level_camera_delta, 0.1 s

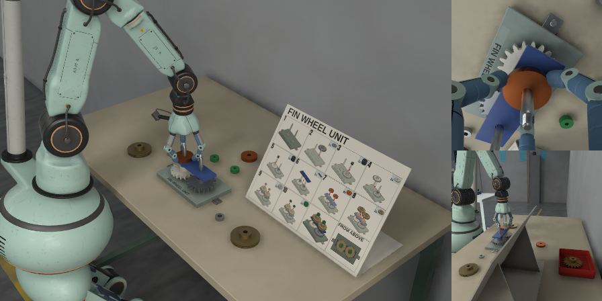R -117 947 1471, -1 100 0, 78 1 63, 48, tips 0 -31 146, 28 16 146, -27 16 146. Base. Camera 1883, 0 54 84, 100 -1 0

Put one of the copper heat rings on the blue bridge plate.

R500501500500500500498t500499500i501501500m499501500 B500500500
